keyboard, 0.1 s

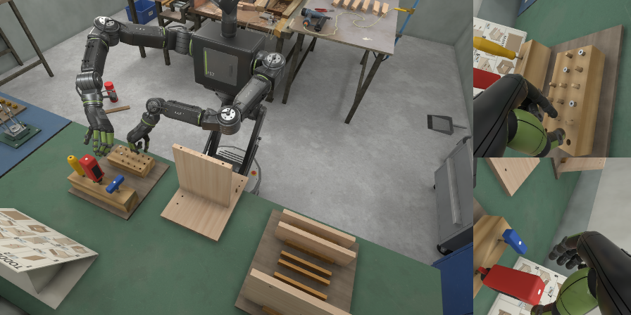R -455 713 615, -41 73 -54, 84 8 -53, 68, tips 15 5 125, 21 88 125, 4 88 125, -13 89 121, -28 90 109. L -363 881 746, 9 96 -25, 94 0 35, 7, tips 15 -31 124, 15 -63 125, 7 -44 74, -10 -40 66, -21 -39 59. Base. Camera 1778, 4 77 64, 100 -6 0

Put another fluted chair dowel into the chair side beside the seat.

R> x1 L> f4
